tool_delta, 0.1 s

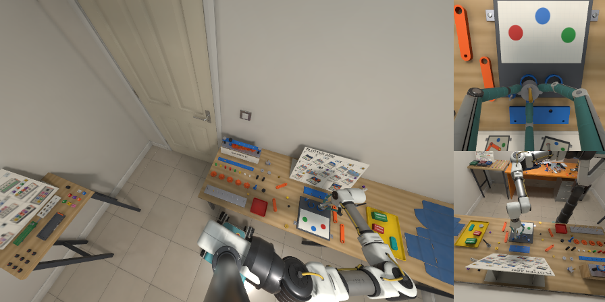R 677 1119 197, 0 100 0, -64 0 76, 33, tips 0 -22 199, 21 12 199, -20 11 199. Base. Camera 1994, -1 87 50, 100 1 0

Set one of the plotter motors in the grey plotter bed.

R499499509499500501485t500520494i474483489m525485490 B500500500
